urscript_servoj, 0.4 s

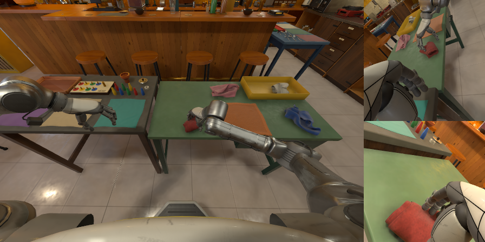R joints 36 39 -54 120 28 -72 43, 581 -75 849, 2 1 -100, 85 53 3, 86, tips 10 0 134, 25 102 136, 7 102 135, -12 102 131. L joints 47 106 -55 138 107 -37 -20, 451 342 1003, 0 1 -100, -50 87 0, 71, tips 12 -8 134, 25 -94 136, 6 -95 135, -12 -95 131. Torso joints 720. Base. Head 0 50. Camera 131 1 1414, 64 0 -77, 0 -100 0
servoj([0.6362, 0.6758, -0.9445, 2.0923, 0.4828, -1.2584, 0.7419]) # right
rq_move(44) # right
set_thumb([0.010, 0.000, 0.134]) # right
set_index([0.025, 0.102, 0.136]) # right
set_middle([0.007, 0.102, 0.135]) # right
set_ring([-0.012, 0.102, 0.131]) # right
servoj([0.8247, 1.8439, -0.9574, 2.4075, 1.8740, -0.6502, -0.3522]) # left
rq_move(81) # left
set_thumb([0.012, -0.008, 0.134]) # left
set_index([0.025, -0.094, 0.136]) # left
set_middle([0.006, -0.095, 0.135]) # left
set_ring([-0.012, -0.095, 0.131]) # left
set_torso([0.720])
set_base([0.000, 0.000, 0.0000])
set_head([-0.0016, 0.8715])

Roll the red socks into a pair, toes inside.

servoj([0.6292, 0.6764, -0.9712, 2.0666, 0.4721, -1.2314, 0.7407]) # right
set_thumb([0.011, 0.000, 0.134]) # right
set_middle([0.006, 0.102, 0.135]) # right
set_ring([-0.012, 0.103, 0.131]) # right
set_thumb([0.011, -0.008, 0.134]) # left
set_index([0.025, -0.095, 0.135]) # left
set_middle([0.006, -0.094, 0.135]) # left
set_base([0.000, 0.000, 0.0002])
